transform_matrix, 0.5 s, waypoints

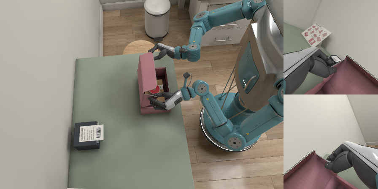R 636 -65 175, 85 44 -28, 46 -89 1, 0, tips 17 38 124, 23 52 126, 4 51 124. L 626 157 175, 89 -37 -28, -38 -92 0, 0, tips 17 -40 124, 23 -54 127, 4 -53 124. Base. Camera 646 623 1143, 3 -45 -89, -100 2 -4
right matrix: 0.247 0.458 0.854 0.636 0.133 -0.889 0.439 -0.065 0.960 0.006 -0.280 0.175; gripper: 0.000; thumb: 0.017 0.038 0.124; index: 0.023 0.052 0.126; middle: 0.004 0.051 0.124
left matrix: 0.258 -0.382 0.887 0.626 -0.109 -0.924 -0.367 0.157 0.960 -0.002 -0.280 0.175; gripper: 0.000; thumb: 0.017 -0.040 0.124; index: 0.023 -0.054 0.127; middle: 0.004 -0.053 0.124
base: 0.000 0.000 0.000

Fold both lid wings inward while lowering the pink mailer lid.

right matrix: 0.212 0.473 0.855 0.605 0.116 -0.881 0.458 -0.057 0.970 0.003 -0.242 0.147; thumb: 0.018 0.062 0.114; index: 0.019 0.032 0.117; middle: 0.005 0.043 0.120
left matrix: 0.228 -0.399 0.888 0.596 -0.098 -0.917 -0.387 0.146 0.969 0.001 -0.248 0.146; thumb: 0.019 -0.064 0.113; index: 0.019 -0.031 0.116; middle: 0.005 -0.045 0.121
